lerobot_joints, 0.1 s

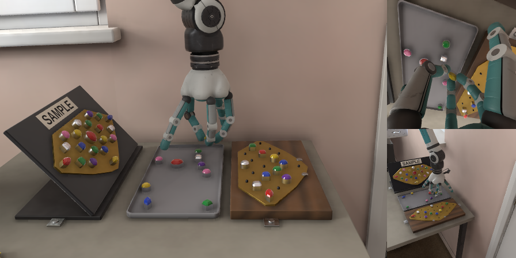R joints -26 57 92 0 31 66, 560 250 805, 0 0 -100, 77 -64 0, 19, tips 0 -17 146, 96 -31 142, 11 14 146, -11 14 147, -96 -31 142. Torso joints 758. Base. Camera 598 -587 1100, -8 95 -31, 100 6 -5
{"j1.pos": -26.5, "j2.pos": 57.0, "j3.pos": 92.1, "j4.pos": -0.1, "j5.pos": 31.1, "j6.pos": 66.0, "grip.pos": 12, "thumb_x.pos": 0.0, "thumb_y.pos": -16.7, "thumb_z.pos": 146.0, "index_x.pos": 96.0, "index_y.pos": -31.2, "index_z.pos": 142.0, "middle_x.pos": 10.6, "middle_y.pos": 14.4, "middle_z.pos": 146.3, "ring_x.pos": -11.1, "ring_y.pos": 14.0, "ring_z.pos": 146.6, "little_x.pos": -96.4, "little_y.pos": -31.5, "little_z.pos": 141.9, "t1.pos": 758.1, "forward.pos": 0.0, "left.pos": 0.0, "turn_left.pos": 0.0}

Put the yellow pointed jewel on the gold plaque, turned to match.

{"j1.pos": -23.9, "j2.pos": 59.2, "j3.pos": 87.1, "j4.pos": 0.4, "j5.pos": 33.6, "j6.pos": 72.1, "grip.pos": 3, "thumb_x.pos": 0.0, "thumb_y.pos": -10.4, "thumb_z.pos": 142.8, "index_x.pos": 92.5, "index_y.pos": -30.3, "index_z.pos": 143.7, "middle_x.pos": 5.2, "middle_y.pos": 9.3, "middle_z.pos": 142.6, "ring_x.pos": -5.9, "ring_y.pos": 8.4, "ring_z.pos": 142.6, "little_x.pos": -93.6, "little_y.pos": -30.5, "little_z.pos": 143.7, "t1.pos": 758.1, "forward.pos": 0.0, "left.pos": 0.0, "turn_left.pos": 0.0}
